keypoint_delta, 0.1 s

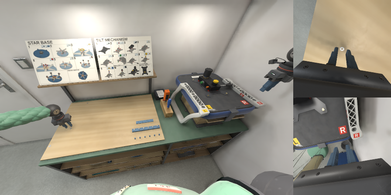R 712 364 461, 0 100 0, 99 0 16, 24. L -666 748 441, 0 100 0, 91 0 42, 26. Base. Head -6 43. Camera 1536, 0 69 73, 100 0 0

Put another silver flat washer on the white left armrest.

R500500500 L500518500501500500501500500 B500500500
